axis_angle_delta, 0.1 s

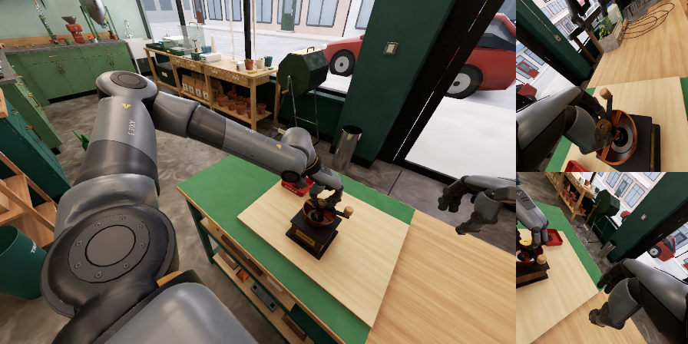R 568 -99 1137, 0 -1 -100, 90 44 -1, 42, tips 17 18 124, 26 75 125, 6 76 125, -13 40 67. L 529 156 1017, 0 0 -100, -67 75 0, 21, tips 17 -27 123, 25 -65 124, 6 -65 124, -13 -40 65. Camera 114 55 1470, 57 50 -66, 66 -75 0

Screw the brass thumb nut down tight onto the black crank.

right position: 0.0 0.0 0.0; gripper: 4.2; thumb: 0.0 0.0 0.0; index: 0.0 0.0 0.0; middle: 0.0 0.0 0.0; ring: 0.0 0.0 0.0
left position: 0.1 0.1 0.0; rotation: 0.02 -0.03 -1.00 13.5; gripper: 0.4; thumb: 0.7 -4.7 -2.5; index: -0.2 2.4 -1.0; middle: 0.0 2.2 -1.1; ring: 0.0 0.0 -0.3
